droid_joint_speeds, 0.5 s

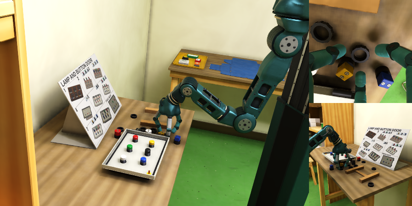R joints 24 7 115 -14 -85 -161, 417 -181 27, 0 0 -100, -69 73 0, 51, tips 0 -34 152, 29 17 152, -29 17 152. Torso joints 696. Base. Camera 885 901 696, -31 -85 -42, -95 30 9

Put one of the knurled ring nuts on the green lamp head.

[0.00, -0.02, -0.08, 0.00, 0.10, 0.02, 0.65, 0.000, 0.000, 0.000, 0.000, 0.000, 0.000, 0.000, 0.000, 0.000, 0.000, 0.000, 0.000, 0.000]
